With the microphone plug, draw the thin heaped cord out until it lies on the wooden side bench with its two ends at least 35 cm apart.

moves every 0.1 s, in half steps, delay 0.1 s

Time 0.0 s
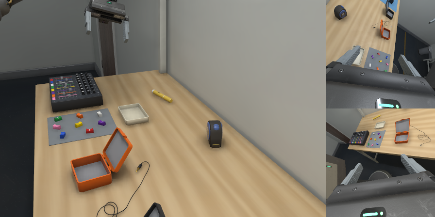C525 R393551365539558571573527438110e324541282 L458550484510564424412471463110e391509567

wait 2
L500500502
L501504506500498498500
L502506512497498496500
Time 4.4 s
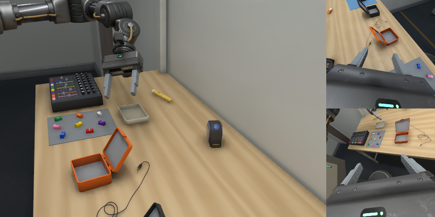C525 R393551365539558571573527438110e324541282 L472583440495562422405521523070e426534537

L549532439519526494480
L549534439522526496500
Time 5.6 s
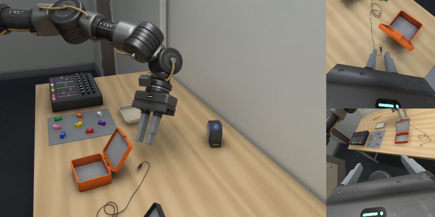C525 R393551366539558571573528438110e324541282 L488603414475581447421514560023e437535467

hold
hold
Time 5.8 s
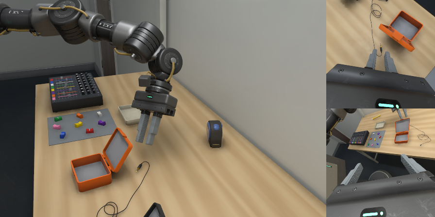C525 R393551365539558571573528438110e324541282 L488603413475581447421514560023e437535467

hold
L492520489
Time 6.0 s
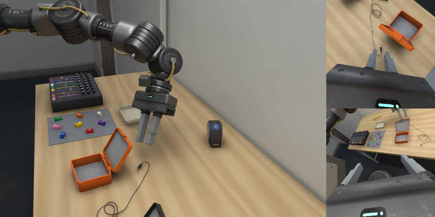C525 R393551365539558571573528438110e324541282 L488603413475581447421514559023e437535467

L486538478498500500500
L485548476
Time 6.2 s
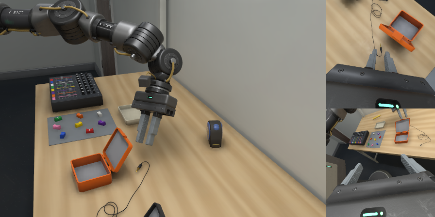C525 R393551365539558571573528438110e324541282 L487604413475581447421514559023e437536467

L488544480
L491538484
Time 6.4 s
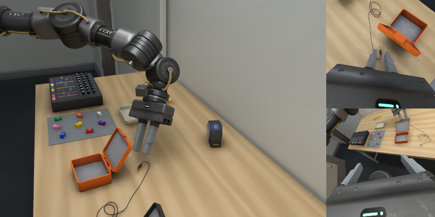C525 R393551365539558571573528438110e324541282 L486609410474581447421514559023e437539466

L494530489
L497518495
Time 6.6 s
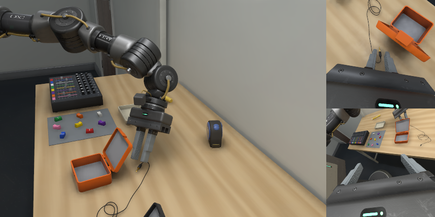C525 R393551365539558571573528438110e324541282 L485614408474581447421514559023e436542465

hold
hold
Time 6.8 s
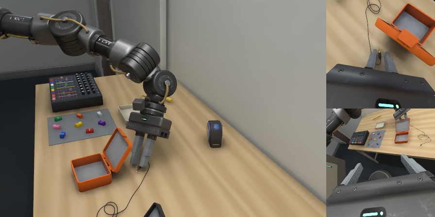C525 R393551365539558571573528438110e324541282 L484616407474581447421514559023e436543465

L500500502500500500478
hold
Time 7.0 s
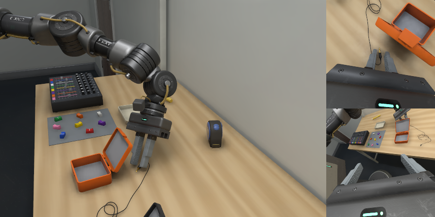C525 R393551365539558571573528438110e324541282 L484616407475581447421514559023e436544465

hold
hold
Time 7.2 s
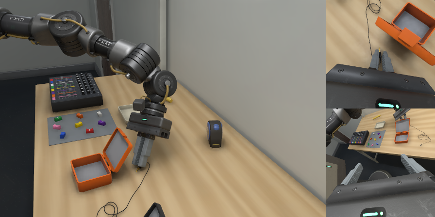C525 R393551365539558571573528438110e324541282 L484616407475581447421514559007e436544465

L500498500
L504486507
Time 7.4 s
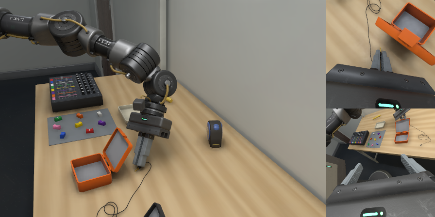C525 R393551365539558571573528438110e324541282 L484616407475581447421514559006e436544465

L507472513
L507466517
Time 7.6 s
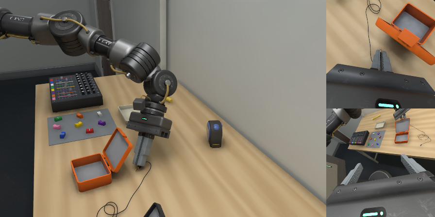C525 R393551365539558571573528438110e324541282 L485615408474581447421514559006e436543465

L505470515
L504480507
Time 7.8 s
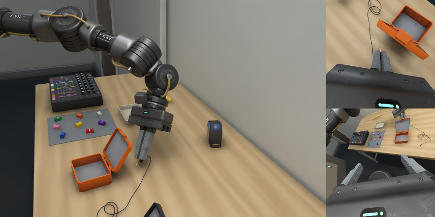C525 R393551365539558571573528438110e324541282 L485611410475581447421514559006e437540467

hold
hold
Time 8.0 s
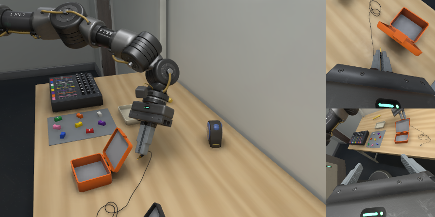C525 R393551365539558571573528438110e324541282 L486609411475581447421514559006e437538468

hold
L508500511502492500500
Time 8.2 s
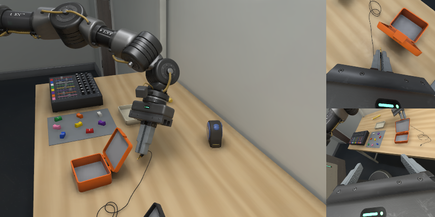C525 R393551365539558571573528438110e324541282 L486609411474581447421514559006e437538468

L517500523504484499500
L524498536506474499500e507494533
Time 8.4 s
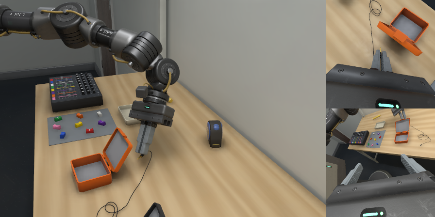C525 R393551365539558571573528438110e324541282 L487609411476581447420514558006e437538468

L529498545510468500500e508488541
L533498551510464500500e506490552
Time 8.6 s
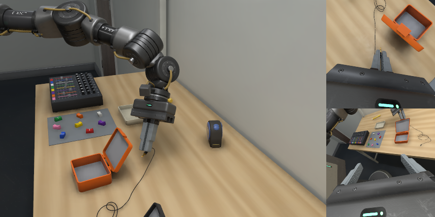C525 R393551365539558571573528438110e324541282 L489609415481582446415513551006e438538472

L533498551510462500500e504494550
L533498551510462500500
